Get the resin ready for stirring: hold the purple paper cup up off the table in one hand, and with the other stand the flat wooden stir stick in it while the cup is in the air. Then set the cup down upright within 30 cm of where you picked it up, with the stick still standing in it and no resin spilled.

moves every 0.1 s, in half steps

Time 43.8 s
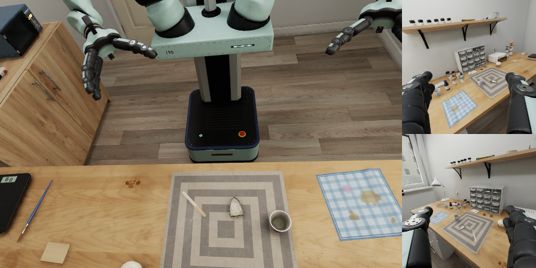C554 R436597377555511417417513446153t500408677i515590678m485590678e394512478 L595604377452515414414512550152t500592677i515409678m485409678e604517474

hold
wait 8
R501502498 L498502499
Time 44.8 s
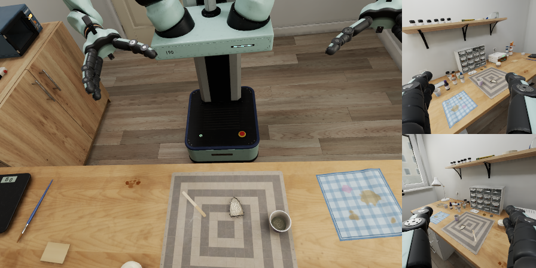C554 R436597377555511417417513447153t500408677i515590678m485590678e394512478 L595604377452515414414512550152t500592677i515409678m485409678e604517474

R507512486503500503500t500504500i500497500m500497500 L490512486502500500500t500496500i500504500m500504500
R514524472508498506500t500507500i500493500m500493500 L481524472504502499500t500493500i500508500m500508500
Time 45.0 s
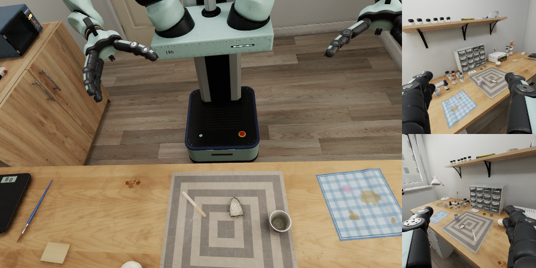C554 R437599375555513417416512446153t500411677i515588678m485588678e394512477 L593606375452516414414512550152t500590677i515412678m485412678e604517473

R522538454511496510500t500510500i500490500m500490500 L471538456504502499500t500490500i500510500m500510500
R527550442514496513500t500510500i500490500m500490500 L462548446506502499500t500490500i500510500m500510500
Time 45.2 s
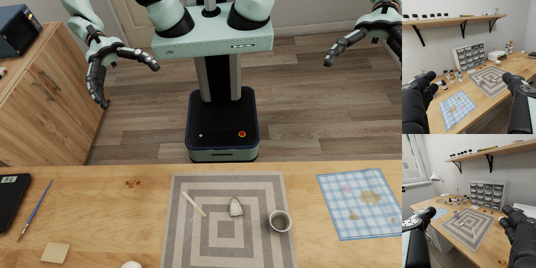C554 R440604370556519419417511445142t500417677i515581679m485581679e394514472 L590610370451517415415511552142t500583677i515419678m485419678e605519469

R533560434516496517500t500509500i500490500m500490500 L453556435508502498500t500491500i500510500m500510500
R536566429519496520500t500507500i500490500m500490500 L448560430508504498500t500493500i500510500m500510500
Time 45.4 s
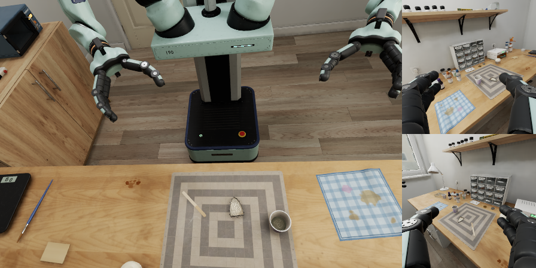C554 R443611363556527422417510445130t500423677i515575679m485575679e395516465 L585617363450520416416510553130t500577677i515425678m485425678e606523462

R538568429522494521500t500506499i500490499m500490499 L447564428510504498500t500494500i500511500m500511500
R536570429522494521500t500506499i500490499m500490499 L449566428510502498500t500494500i500511500m500511500
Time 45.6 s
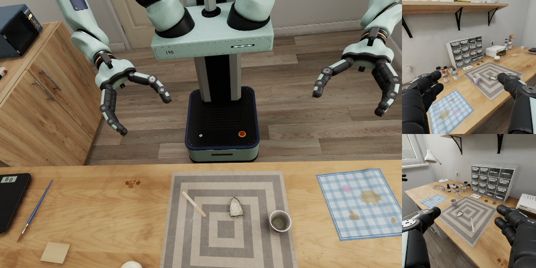C554 R447618355555537426418508443119t500427677i515568678m485568678e397518458 L579624355448523418417509555119t500574677i515432678m485432678e607527454

R534572430522496523500t500506500i500489500m500489500 L447566428510502498500t500493500i500511500m500511500
R535574432524496523500t500507500i500489500m500489500 L448566430510504498500t500493500i500511500m500511500
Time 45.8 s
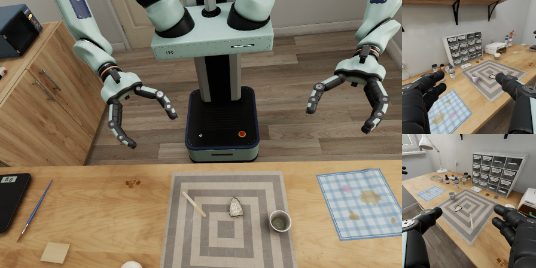C554 R451626347553548430419506442110t500430677i515562678m485562678e401522450 L573631348447526419418508556109t500569677i515438678m485438678e606532446

R534570438524496521500t500508500i500489500m500489500 L453562435509504496500t500492500i500504500m500504500
R530564445522494521500t500509500i500489500m500489500e519540442 L459558442509502496500t500492500i500504500m500504500
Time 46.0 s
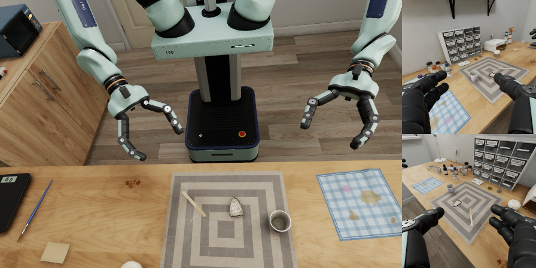C554 R455634341551557436420505441098t500435677i515556678m485556678e404526443 L569638341446529421419507558100t500565677i515442678m485442678e605538439

R523558453519494520500t500509500i500489499m500489499e523536449 L461550450510502498500t500491500i500503500m500503500
R519552460517496519500t500509500i500488494m500488494e548526451 L464546455508502498500t500500499
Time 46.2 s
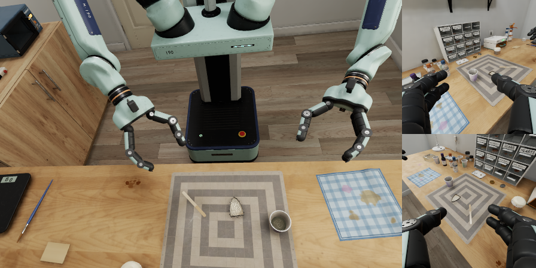C554 R456639337549563440421504439089t500439677i515551678m485551678e406530437 L565642337446531422419506559095t500561677i515443678m485443678e603542433

R521548466516496517500t500509500i500488488m500488488e579516454 L469544458507502496500t500490500i500512500m500512500
R522548466516496517500t500509500i500489485m500489485e596518454 L472544460508502498500t500501500i500501500m500501500
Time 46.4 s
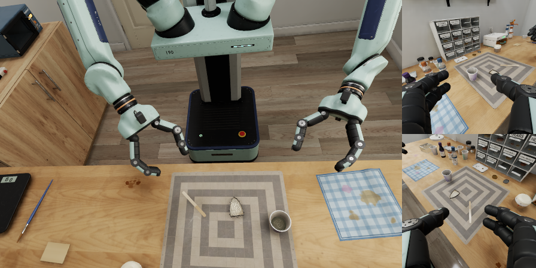C554 R459646333545571446422503438071t500446677i515540669m485540669e414532432 L561648331445535424420505560086t500557677i515449678m485449678e601545429

R521554466519496520500t500509497i500490488m500490488 L466550455510504498500t500497500
R521560466520496522500t500510492i500490493m500490493 L461556450510504498500
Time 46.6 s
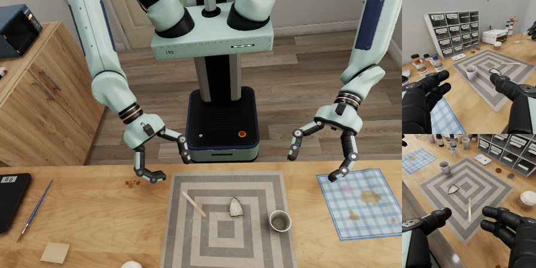C554 R461652329541578452423502436059t500452675i515534661m485534661e425535427 L557653326444537426421503562089t500558677i515447678m485447678e599550424

R521558468520496522500t500511487i500490497m500490497 L463558449510504498500
R519556475520496522500t500510485i500494499m500494499 L464558453511504495500
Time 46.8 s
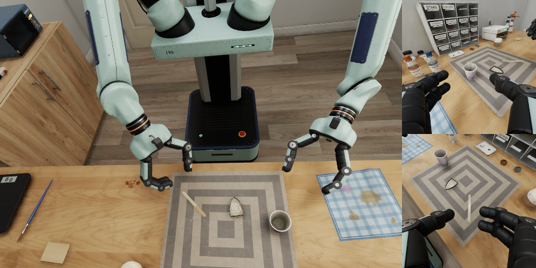C554 R463658326536584459424501435046t500460667i515528660m485528660e438540422 L553660321443541429422501563089t500557677i515446678m485446678e596555419

R514548480516496517500t500510489i500495500m500495500 L468550463509504496500i500499500m500499500
R511542487508498508500t500509494i500496500m500496500 L476538471
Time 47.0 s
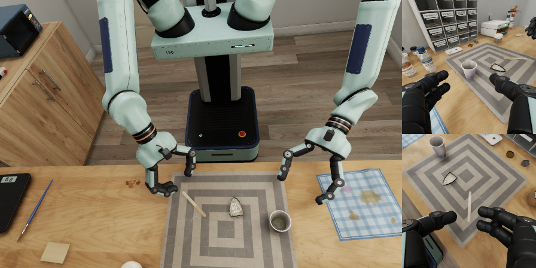C554 R464664324532588464425500434037t500466659i515526660m485526660e447545419 L550665317442543431423500564089t500557677i515445678m485445678e593560415

R504526493503500503500t500507499i500497500m500497500 L487522482502500500500
R501510498t500506500
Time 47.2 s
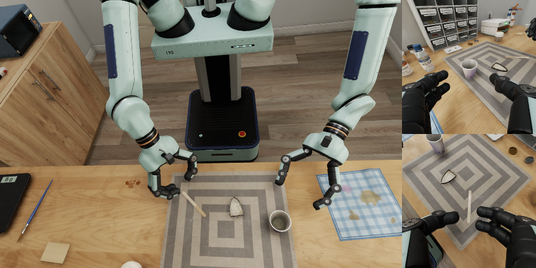C554 R465666324531588465425500434031t500470658i515524660m485524660e449548417 L549667315442544431423500564089t500557677i515445678m485445678e591563413

Rt500506500 L500500500
Rt500504500i500499500m500499500
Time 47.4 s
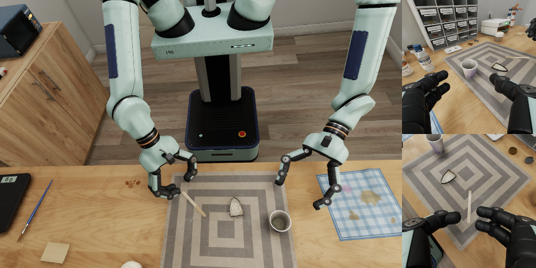C554 R465666324531588465425500434028t500473658i515523660m485523660e449549417 L549667316442544431423500564089t500557677i515445678m485445678e591563413

Rt500499500i500500501m500500501
R503504497t500499500i500500501m500500501
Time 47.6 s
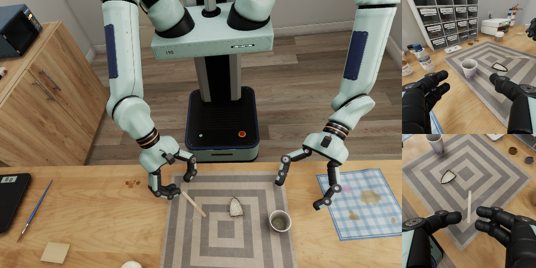C554 R465666324531588465425500434027t500474658i515523660m485523660e449548417 L549667316442544431423500564089t500557677i515445678m485445678e591563413

R516516490t500501500i500501500m500501500
R530532480
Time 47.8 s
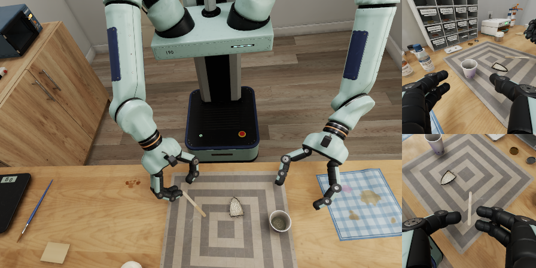C554 R467668322531588465425500434027t500474659i515523660m485523660e450550416 L549667316442544431423500564089t500557677i515445678m485445678e591563413

R541546475i500500499m500500499
R543552475
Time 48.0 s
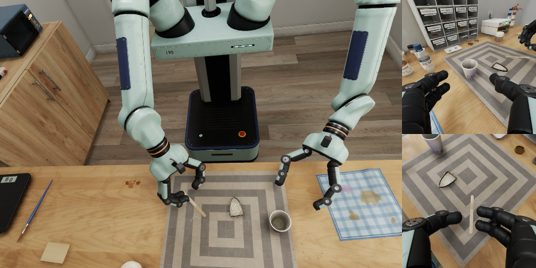C554 R472674320531588465425500434026t500475658i515524660m485524660e453555414 L549667316442544431423500564089t500557677i515445678m485445678e591563413

R534552479
R523548484
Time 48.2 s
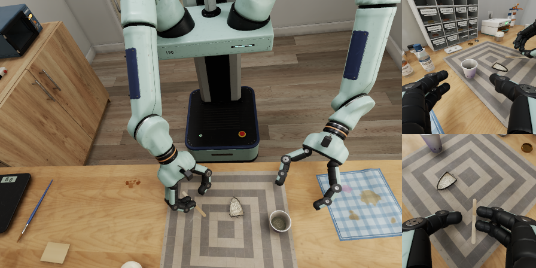C554 R475678318531588465425500434026t500475658i515523660m485523660e455561412 L549667316442544431423500564089t500557677i515445678m485445678e591563413

R512538491
R507528496
